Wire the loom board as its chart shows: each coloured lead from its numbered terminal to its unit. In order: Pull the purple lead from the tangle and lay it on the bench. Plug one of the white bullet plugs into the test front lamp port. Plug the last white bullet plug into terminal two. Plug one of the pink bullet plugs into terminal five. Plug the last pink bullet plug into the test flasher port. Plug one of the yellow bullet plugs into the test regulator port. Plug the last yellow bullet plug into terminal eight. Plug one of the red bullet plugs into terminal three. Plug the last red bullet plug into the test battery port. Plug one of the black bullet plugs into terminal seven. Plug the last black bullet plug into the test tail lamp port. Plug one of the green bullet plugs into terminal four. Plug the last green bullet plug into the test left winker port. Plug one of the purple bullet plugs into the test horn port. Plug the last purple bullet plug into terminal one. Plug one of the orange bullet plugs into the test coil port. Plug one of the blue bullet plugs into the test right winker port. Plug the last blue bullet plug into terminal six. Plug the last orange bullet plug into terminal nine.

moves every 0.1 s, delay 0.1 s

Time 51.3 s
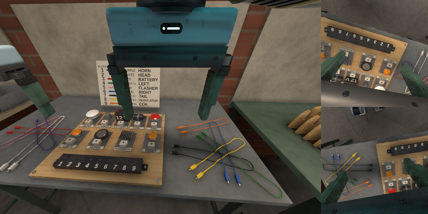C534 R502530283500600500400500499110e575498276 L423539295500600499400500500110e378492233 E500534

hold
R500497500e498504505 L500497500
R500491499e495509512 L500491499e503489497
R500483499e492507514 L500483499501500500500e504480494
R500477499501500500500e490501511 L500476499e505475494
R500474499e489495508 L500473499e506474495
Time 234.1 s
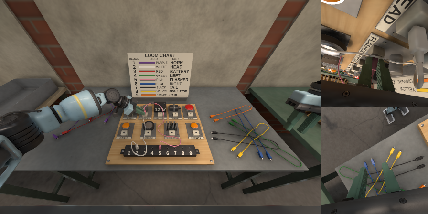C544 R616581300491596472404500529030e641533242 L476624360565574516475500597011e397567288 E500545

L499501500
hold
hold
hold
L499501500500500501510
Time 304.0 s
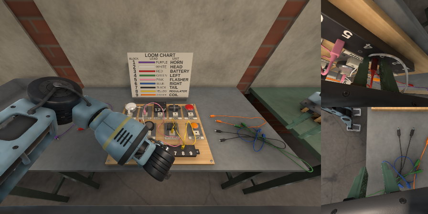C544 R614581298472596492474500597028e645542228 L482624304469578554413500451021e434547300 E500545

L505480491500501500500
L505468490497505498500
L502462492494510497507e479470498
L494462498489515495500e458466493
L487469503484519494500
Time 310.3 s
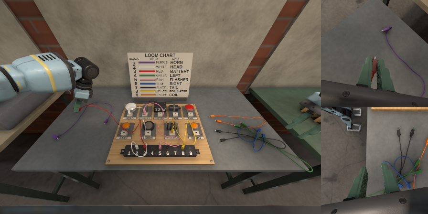C544 R614581298471596492474500597028e645542228 L399593339453583469444499583011e393534287 E500545

L555477508512478486500e509490504
L558484510513478486500e507493502
L559492511514478488500e507497503
L559495511515478489500e505497502
L560494512517478490500e506494502
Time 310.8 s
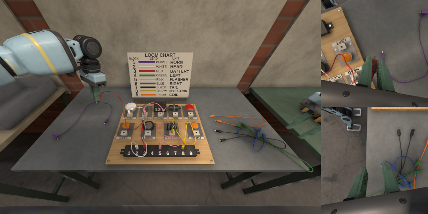C544 R614581298472596492474500597028e645543228 L429583343486597479416499554011e397528288 E500545

L558495512517478492500e507498503
L559494513518478493500
L557495513518478494500
L557493513519478496500
L557492513519478498500
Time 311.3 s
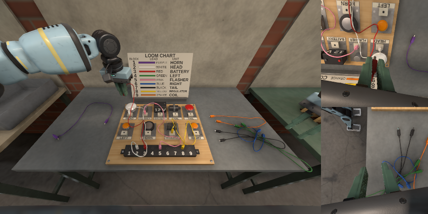C544 R614582298472596492474500597028e645542228 L460580350501600509401500515011e402526291 E500545

L556493513519478500500e538487510
L555495513518478501500e546484508
L552500512518479502500
L548511511518479504500
L539529509516481505500
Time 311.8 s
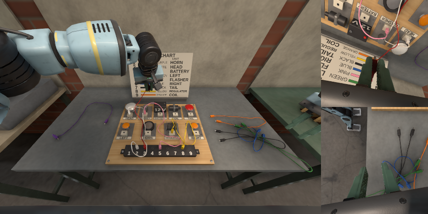C544 R614582298472596492474500597028e645542228 L489578356489591541403500475011e424520296 E500545

L528548506513484505500e550523506
L516560504509488504500e539531505
L508562503507492503500e528535504
L503555501504495502500e520534503
L501547500502496502500e515528500
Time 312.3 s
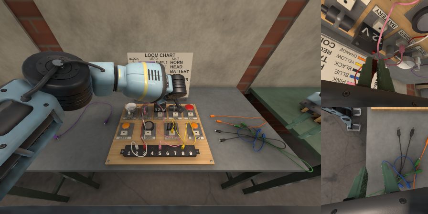C544 R614581298472596492474500597028e645542228 L500605359472580553412500453011e449532298 E500545

L500535500
L500527499501500500500
L499514500
L499505500500500500500
L500500500
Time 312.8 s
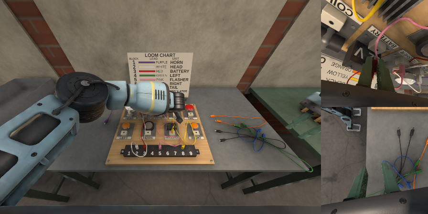C544 R614581298472596492474500597028e645542228 L501619359470579554413500451011e453543299 E500545

hold
hold
hold
L500492500
L500485500
L500482500
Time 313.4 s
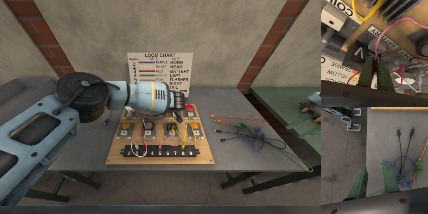C544 R614581298472596492474500597028e645542228 L501618359470579554413500451011e453543299 E500545

L500484500
L499490501
L499496500
hold
hold
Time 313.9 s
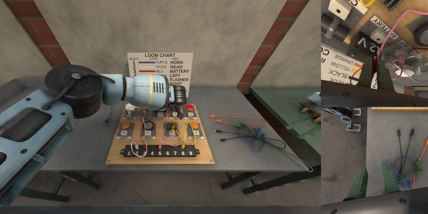C544 R614581298471596492474500597028e645542228 L500611359470579554413500451011e452539299 E500545

hold
L500491500
L502481500
L507479500e505488498
L513485500e510491496
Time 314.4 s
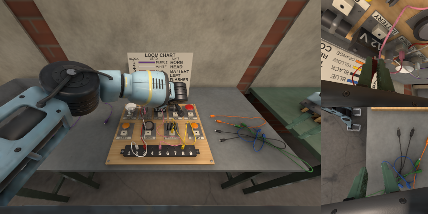C544 R614581298472596492474500597028e645542228 L501606359470579554413500451011e451537299 E500545

L517493500
L517499500
L511502500
hold
hold
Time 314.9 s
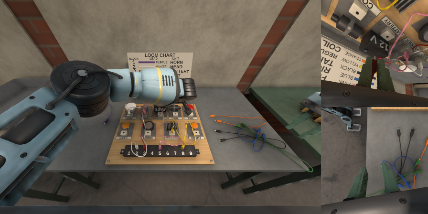C544 R614581298472596492474500597028e645542228 L508603359470579554413500451011e458536297 E500545

L500500500
L500502500
L500510500
L500520500
L499527500501500500500
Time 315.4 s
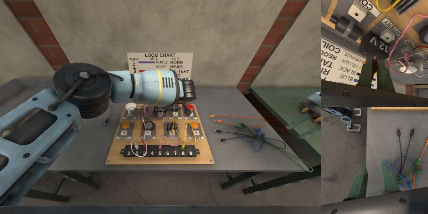C544 R614581298472596492474500597028e645542228 L508606359470579554413500451011e458537297 E500545

L499530501
L497528501501500501500
L494522500501500501500
L489513500
L485505500e484503504
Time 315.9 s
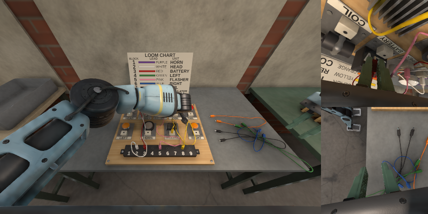C544 R614581298471596492474500597028e645542228 L506620359469578555413500451011e459547297 E500545

L485500500
L487500500
L492500500
hold
hold
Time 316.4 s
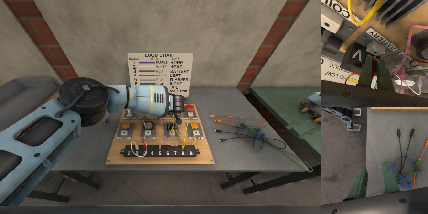C544 R614581298471596492474500597028e645542228 L500621359469578555413500451011e453547299 E500545

hold
L501504500
L501508499
L501511499
L501510500
L499511501
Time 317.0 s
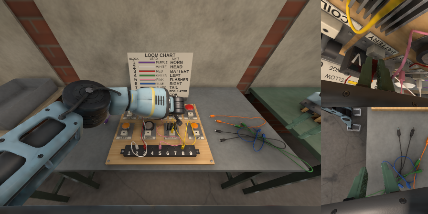C544 R614581298472596492474500597028e645542228 L501623359469577555413500451011e453549299 E500545

L499513501
hold
hold
L499504501
L499501501
